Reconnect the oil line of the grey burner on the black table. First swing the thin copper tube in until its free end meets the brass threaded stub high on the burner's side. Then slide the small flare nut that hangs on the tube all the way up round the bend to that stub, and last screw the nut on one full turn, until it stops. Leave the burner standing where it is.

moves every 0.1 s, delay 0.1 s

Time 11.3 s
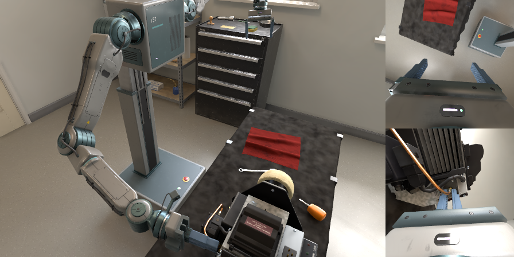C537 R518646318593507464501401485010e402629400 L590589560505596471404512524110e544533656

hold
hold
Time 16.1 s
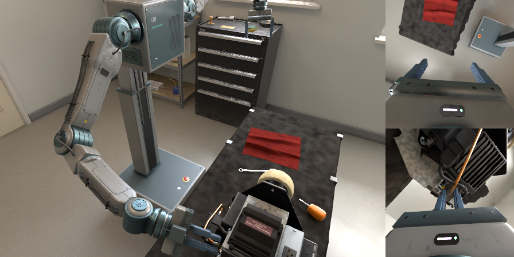C537 R519645319594523475534444575017e403624396 L589589560505596471404512524110e544533656

R499500501454493538500
R499500501455497535500
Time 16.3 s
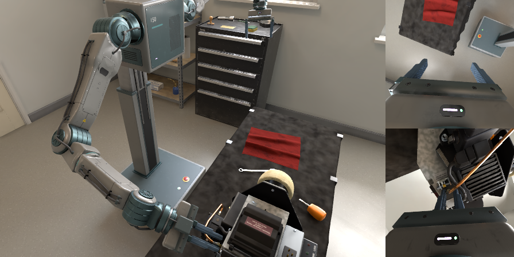C537 R519644319589538474537477590017e403622394 L589589560505596471404512524110e544533656

R499499501459499530483
R499498500471500520500
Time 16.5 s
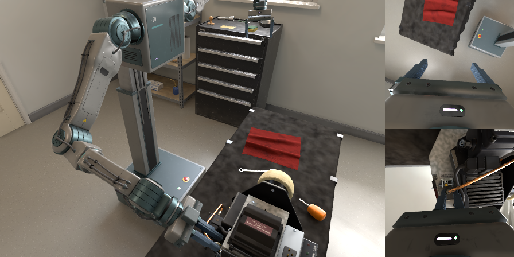C537 R519645319580549465535509593017e404623394 L589589560505596471404512524110e544533656

hold
hold
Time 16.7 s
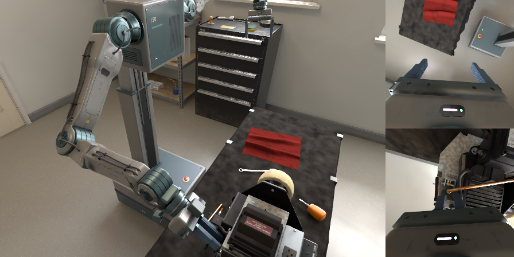C537 R519645319573552454532534589017e405625396 L589589560505596471404512524110e544533656

hold
hold
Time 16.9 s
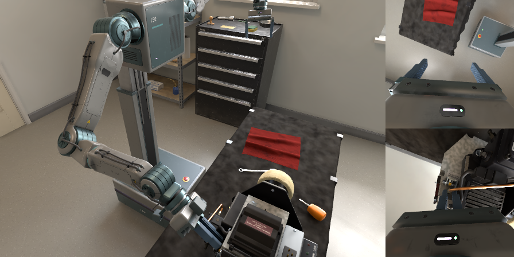C537 R519644319571552452531538587011e405626396 L589589560505596471404512524110e544533656

R499500500503500498500
R499500501514500491500
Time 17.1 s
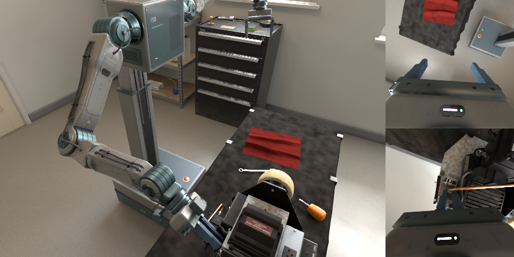C537 R519644319571551452531538587010e406626396 L589589560505596471404512524110e544533656

R499500500526500483500
R499500500535501475500
